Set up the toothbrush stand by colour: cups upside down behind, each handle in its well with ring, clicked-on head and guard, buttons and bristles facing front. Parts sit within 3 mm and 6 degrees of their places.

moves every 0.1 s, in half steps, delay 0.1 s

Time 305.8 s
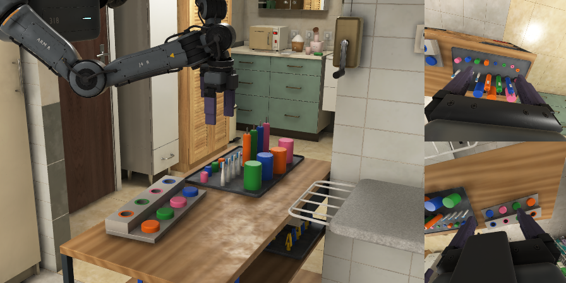C516 R504581582500600500452500412094e418553582 L499587696500600500548500588094e472479753

hold
R500500496500500494500
R500498492497500486500
R497498486495500478500
R497494484494500472500
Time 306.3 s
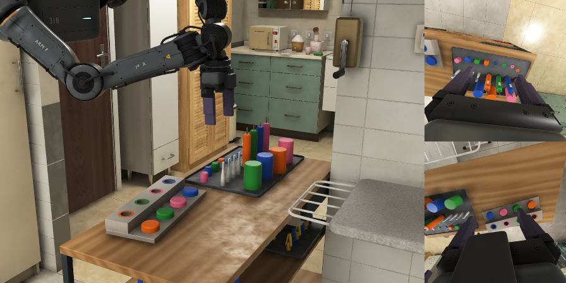C516 R504581581507600498452502412094e416555581 L499587696500600500548500588094e473479753

R485492473496500468500
R468492456498502466500
R451494439498504472500
R444496429497504480500
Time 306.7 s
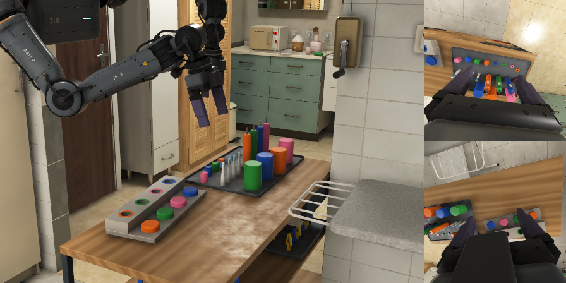C516 R497579572533594496453512413094e399568577 L499587696500600500548500588094e472479753

R440500423497506486500
R438502421495508490500
R436504421492508494500
R436504421490510497500
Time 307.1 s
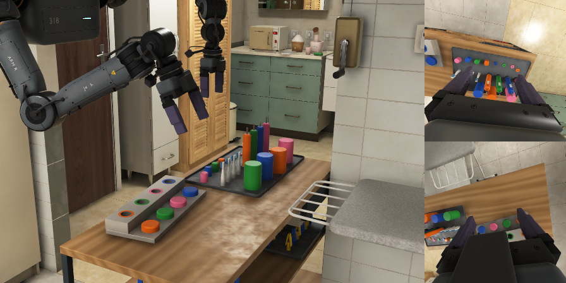C516 R483579555540591490450513415094e385575573 L499587696500600500548500588094e472479753

R436504421490510499500
R436502421490508501500
R436502419490508503500
R434504419490510505500
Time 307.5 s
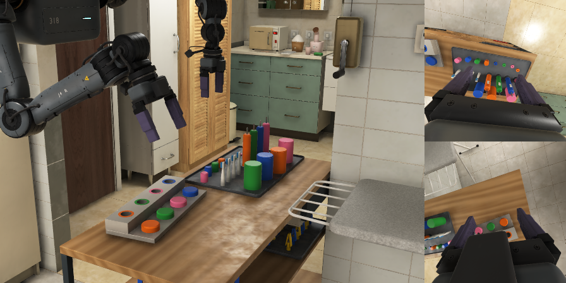C516 R469579537539590481444507417094e374577568 L499587696500600500548500588094e472479753

R434504421490510505500
R434502421490508505500
R442502433492506504500
R455502448492502504500
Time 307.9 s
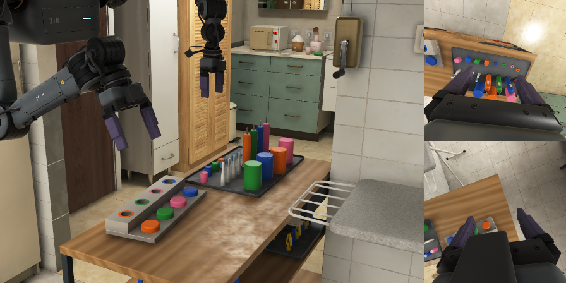C516 R456580522536590473439500420094e367578565 L499587696500600500548500588094e472479753

R474502469494500504500
R489502489
R498500498
hold
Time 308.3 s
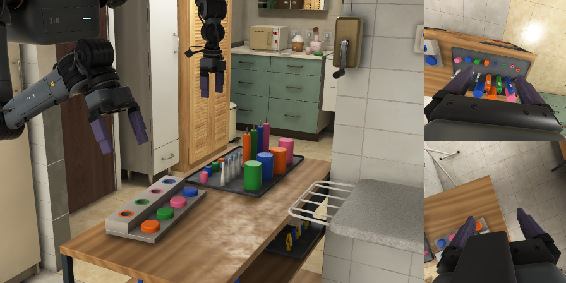C516 R451580517534589471439497421094e363578565 L499587696500600500548500588094e472479753

hold
B500501494
B499502480
B497504463
B496506448
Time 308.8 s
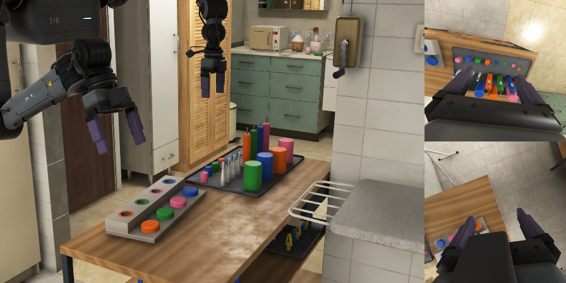C516 R448580515533589470437497422094e361578565 L500587694500600500550500586094e475479751

B496507440
B496507440
B496506447
B497504460
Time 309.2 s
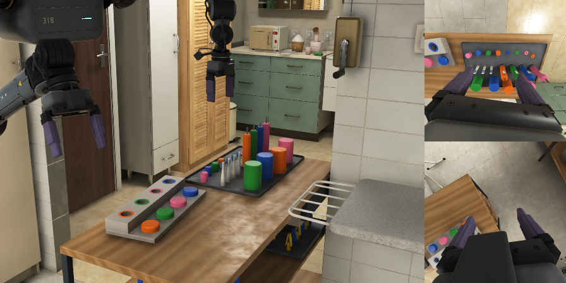C516 R422580507527589464424497436094e345578574 L507587672500600500566500575094e495479732

B498502477
hold
hold
hold
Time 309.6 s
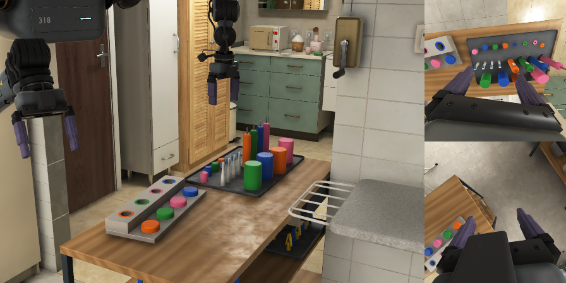C516 R414580506524589462420497440094e342578576 L508587666500600500570500571094e498479728

hold
hold
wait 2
L503500503500502500500
L506498506500504500500
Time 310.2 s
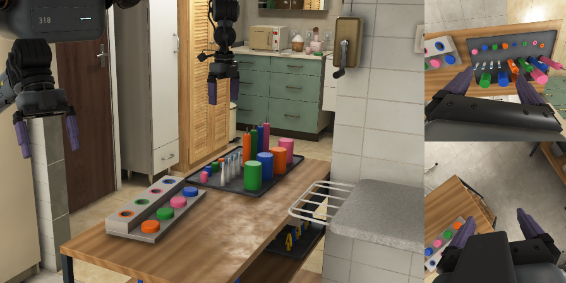C516 R414580506524589462420497440094e342578576 L508587666500600500570500571094e498479728

L510498509499506498500
L512498511499508498500e495496504
L515498514502510499500
L518498515501512497500
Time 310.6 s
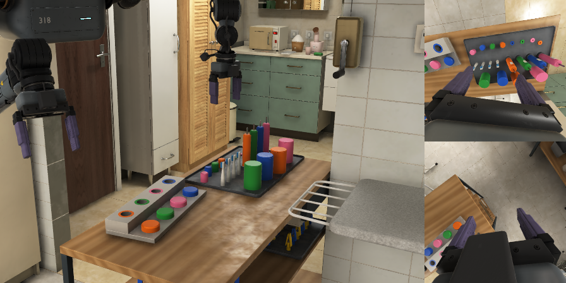C516 R414580506524589462420497440094e342578576 L511587669501600500575499566094e497478730

L519498519499514498500e491506516
L518498521499516498500e489500517
L520498523499518498500e489504517
L521500525499520498500
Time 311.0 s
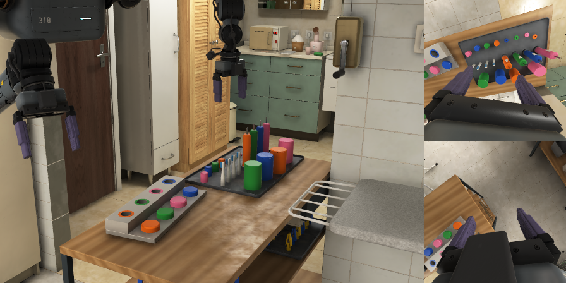C516 R414580506524589463420497440094e342578576 L515586672502600500581498558094e495479733

L521502525500524500500
L521504525500526500500e489508518
L521504525499526498500e489510517
L517506524499528498500e487516519
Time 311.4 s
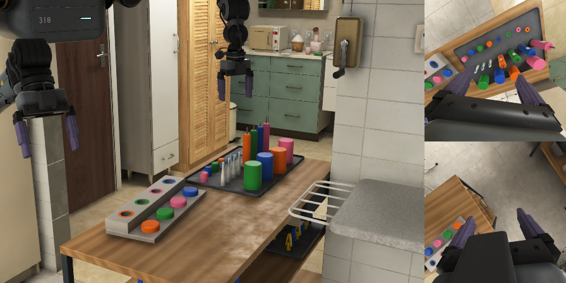C516 R414580506524589463420497440094e342578576 L520587678503600499592498540094e492481738

L516508522500532500500e489518518
L513510519498534501500e491522516
L512512517498536501500e491522516
L511516515498538501500e494524513
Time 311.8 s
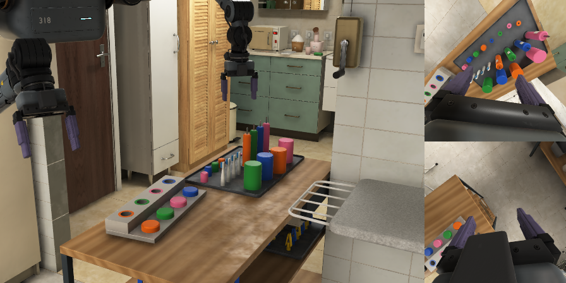C516 R414580506524589463420497440094e342578576 L523589683502600497599499515094e490486742

L510516511497540503500e495530510
L508518506496542501500e496530508
L505520502496544501500e498532507
L506518500496546501500e501526502
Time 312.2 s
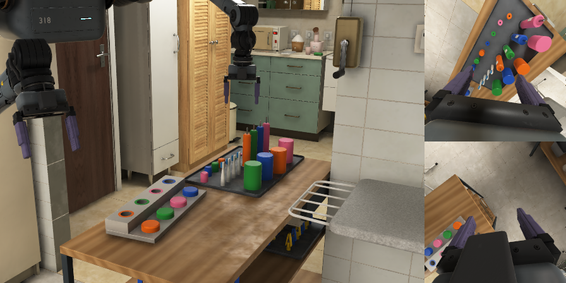C516 R414580506524589462420497440094e342578576 L525593685499600494599500484094e489492744

Re501502497 L506518494496548501500e503526497
L506518492496550499500e506524494
L506518487496550499500
L508518487496552499500
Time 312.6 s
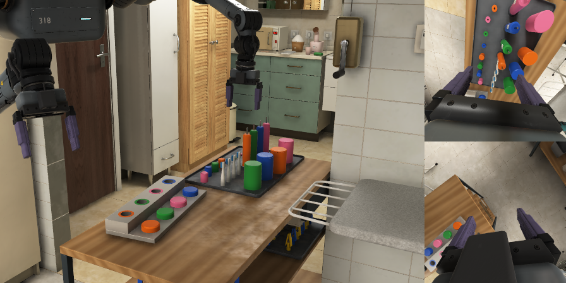C516 R414580506524589462420497440094e342578576 L526597683496600492586500449094e490498742

L509514484495552498500
L511512482495552498500e513520487
L511510483497552497500e515514482
Re499498503 L515506482497552497500e516504480
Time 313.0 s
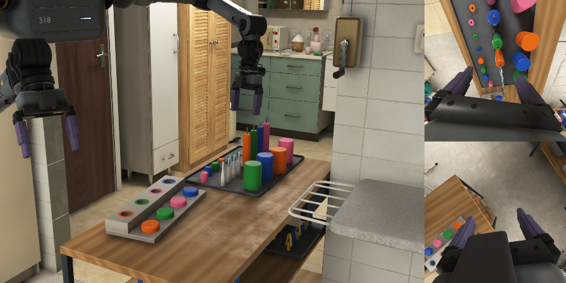C516 R414580506524589462420497440094e342578576 L529600679494599491559496419094e492503739

L514506485499552496500e518504479
L518500483498554494500e516502480
L518498485498550494500e513500483
L520498489501546496500e514496480
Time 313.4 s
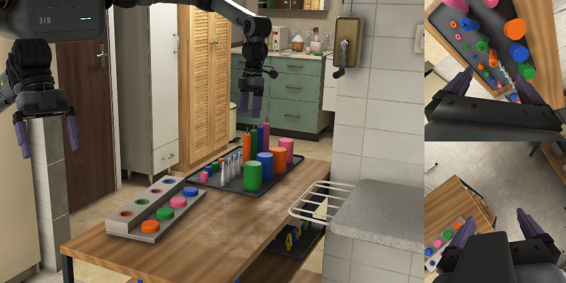C516 R414580506524589462420497440094e342578576 L532600676493599492524494403094e496503735

L521496488501544496500e516496478
L521492488500542494500e511494483
L521490493502540495500e509492484
L521490495502536495500e511490483
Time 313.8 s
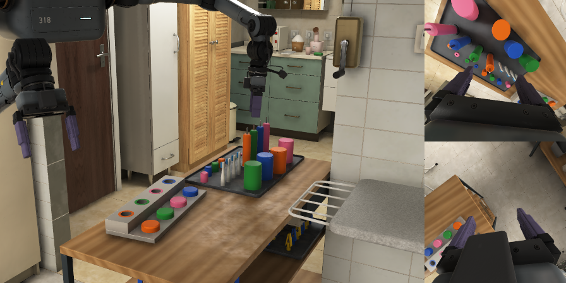C516 R414580506524589462420497440094e342578576 L536599674495600494495494400094e498502732

L522488497502534495500e508490487
L521488499502530495500e507490489
L518490498503528497500e506490487
L516490499503524497500e508490487
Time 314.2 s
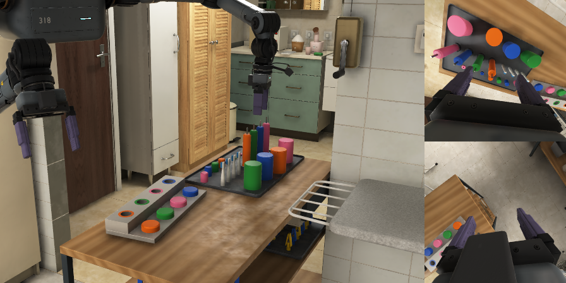C516 R414580506524589462420497440094e342578576 L541597673497600497467497406094e501500727

L515490501503520497500e504490492
L513492502503518497500e504492492
L511492501501514497500e505494496
L509492501501510497500
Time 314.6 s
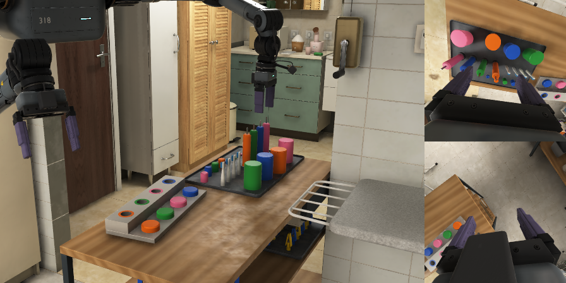C516 R414580506524589462420497440094e342578576 L544595673499600499455499411094e501498726

L506496500
L502498499500502500500
L500500500500502500500
hold
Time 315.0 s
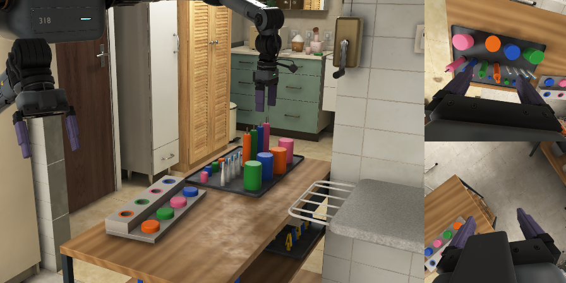C516 R414580506524589462420497440094e342578576 L545594673500600500452500412094e502498726

hold
L512520498500500500471
L524542496
L530566496
L534582495
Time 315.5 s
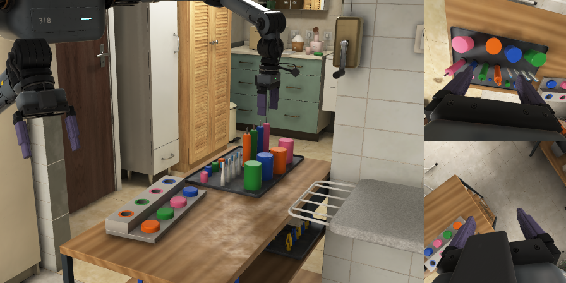C516 R414580506524589462420497440094e342578576 L548598673500600500452500412094e503499723

L534590495
L532590495
L527574497
L518556498
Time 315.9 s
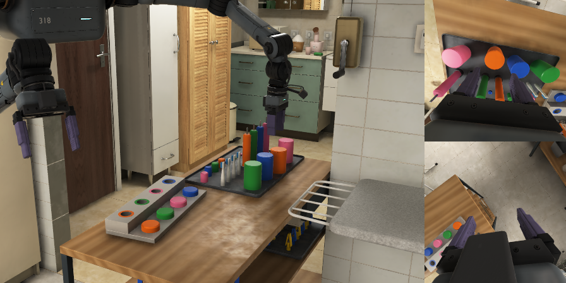C516 R414580506524589462420497440094e342578576 L555620672499600500452500412065e508508708

L510538499
L504524499
L502510499
hold
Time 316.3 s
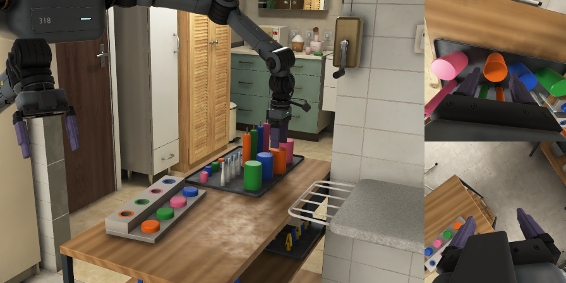C516 R414580506524589462420497440094e342578576 L557627672500600500452500412065e508512704

hold
L502514499
L502530499
L499534498
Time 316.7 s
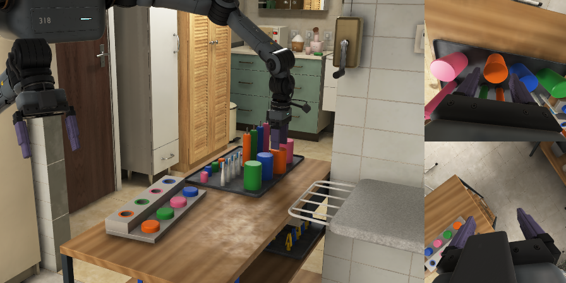C516 R414580506524589462420497440094e342578576 L558629672500600500452500412065e508514702

L500530500
L500522500
L500512500
L500506500
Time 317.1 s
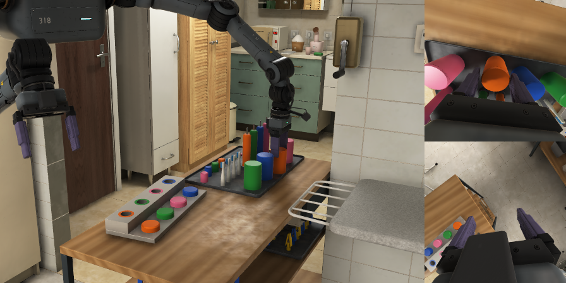C516 R414580506524589462420497440094e342578576 L558635671500600500452500412065e507517700

hold
hold
hold
L500498500500500500489
hold
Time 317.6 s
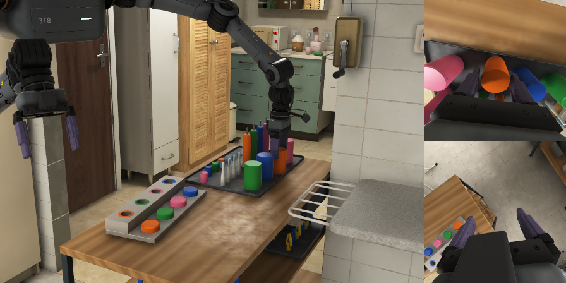C516 R414580506524589462420497440094e342578576 L558635671500600500452500412065e507517700

L500500500
hold
hold
hold
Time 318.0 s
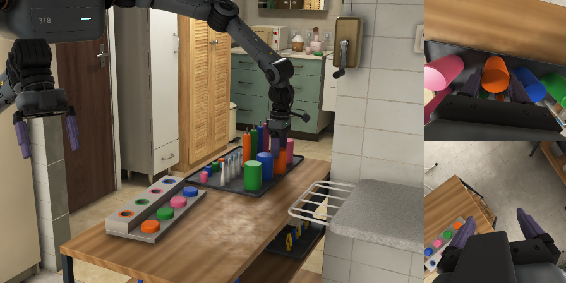C516 R414580506524589462420497440094e342578576 L558635671500600500452500412056e507517700

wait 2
L500472500e504476511
L500440500500498500500e507454525
L503412501e505446539
L497402499500498500500
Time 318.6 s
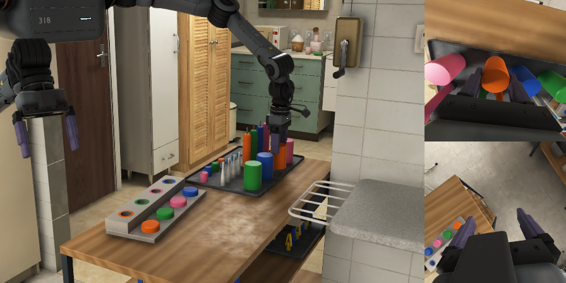C516 R414580506524589462420497440094e342578576 L558627671500600500453500412056e508509705

L488402483500498500500
L474412467
L453448444501498502500
L439484426
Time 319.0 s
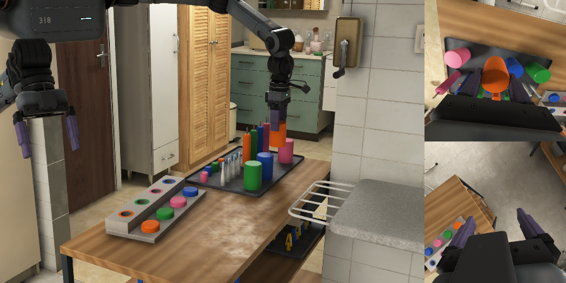C516 R414580506524589463420497440094e342578576 L554607666501600500454500411056e507501711

L431504416500498500500
L431510416500498500500
L431512416501498502500e510506454
L431512416500498500500e511504446
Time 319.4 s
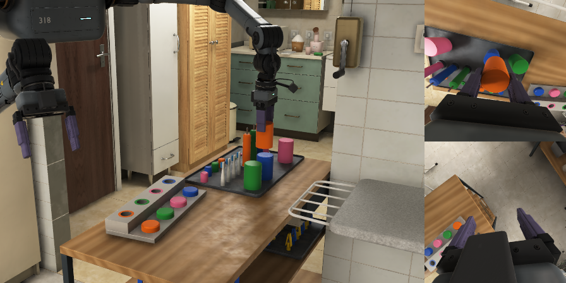C516 R414580506524589462420497440094e342579576 L539607648500600500455500411056e509503704

L431510416500498500500
L431510416
L432512418500498500500
L431510416498498501500
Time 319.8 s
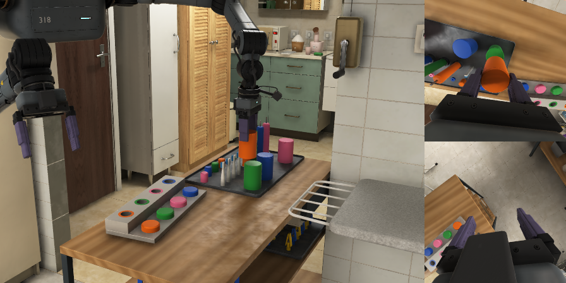C516 R414580506524589462420497440094e342578576 L524610630500600501456501410056e510505691

L432510418498498501500
L432510418500498500500
L432510418500498500500e490512415
L431510416
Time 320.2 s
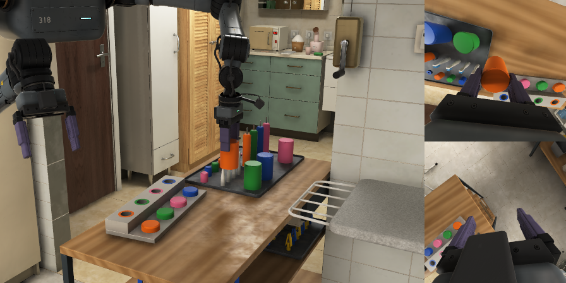C516 R414580506524589462420497440094e342578576 L510612614500600500458500409056e510509679

L432510418500498500500
L432510418
L432510418500498500500
L431510416
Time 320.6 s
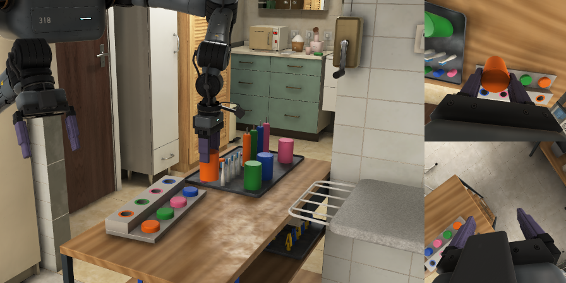C516 R414580506524589462420497440094e342578576 L493614593500600500459500409056e503513655

L432510418500498500500
L432510418
L432510418498498501500
L431510416498498501500e434510417
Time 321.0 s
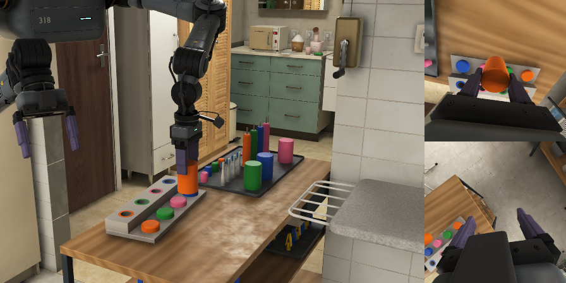C516 R414580506524589462420497440094e342578576 L480617577500600501460501408056e495516641

L434510417500496500500
L434510419
L445514437
L460514452
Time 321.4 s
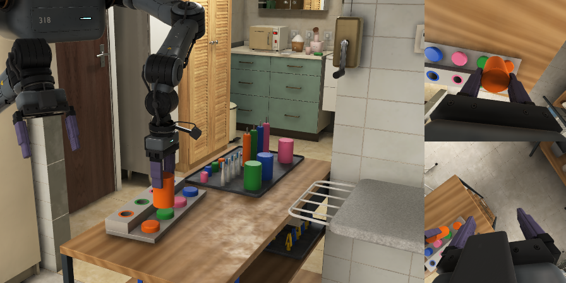C516 R414580506524589462420497440094e342578576 L463619557500600500462500407056e474520621

L478516472
L489514485
L496510495
hold
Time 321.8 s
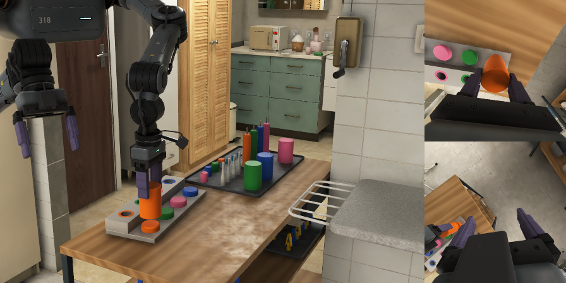C516 R414580506524589462420497440094e342578576 L459623552500600500462500407056e467522617

hold
hold
L502508499
L500520500
L499524503
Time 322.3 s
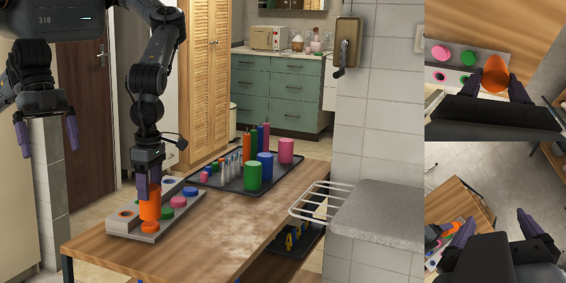C516 R414580506524589462420497440094e342578576 L459624551500600500462500407056e466523617

L501522502
L502522499
L499522498
L500520500
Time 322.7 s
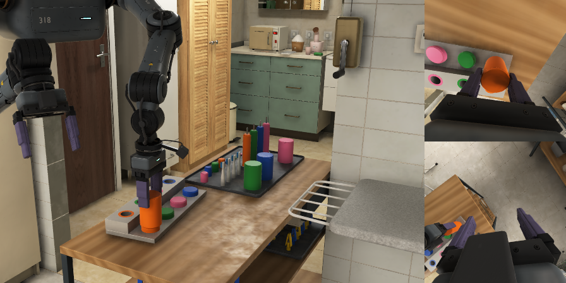C516 R414580506524589462420497440094e342578576 L459629552500600500462500407056e464525616

L501516502
L500510500
hold
hold
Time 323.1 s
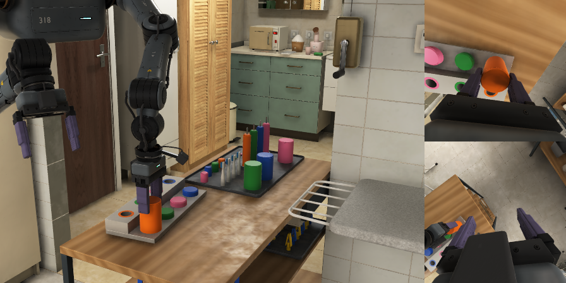C516 R414580506524589462420497440094e342578576 L459632552500600500462500407056e461527616

hold
L500500500500498500514
hold
hold
hold
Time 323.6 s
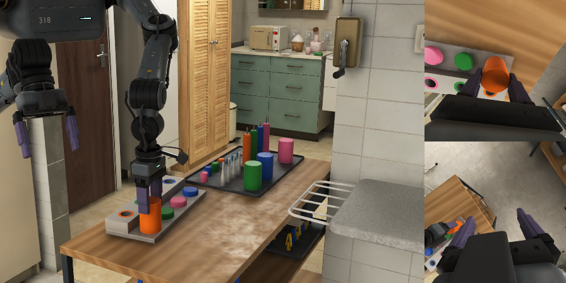C516 R414580506524589462420497440094e342578576 L459632552500600500463500407056e461527616

hold
hold
L500486500
L500460500500502500500
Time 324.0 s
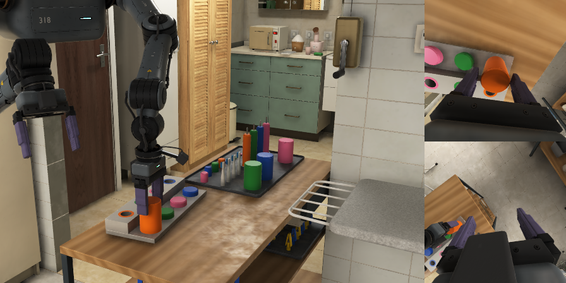C516 R414580506524589462420497440094e342578576 L459631552500600500463500407070e462527616

L505432502
L509414508500502500500
L524422526500504500500
L545450552
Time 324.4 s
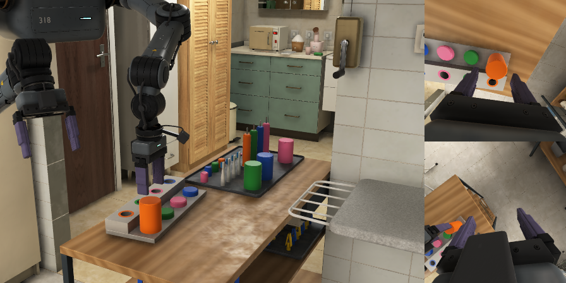C516 R414580506524589462420497440094e342578576 L461615554500600499461500408070e475518620

L561480572e580480561
L566500575501502502500
L566510577501504502500
L569514578
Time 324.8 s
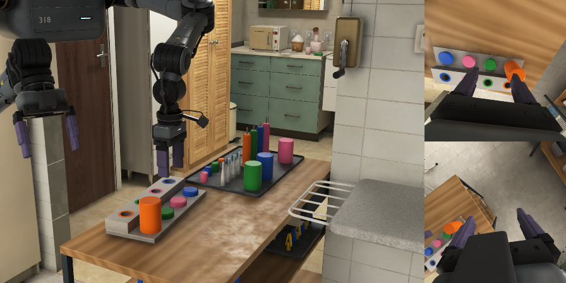C516 R414580506524589462420497440094e342578576 L473613568500600500460500408070e488515631

L569514578502502499500
L568514576500504500500
L568512574500504500500
L568512576
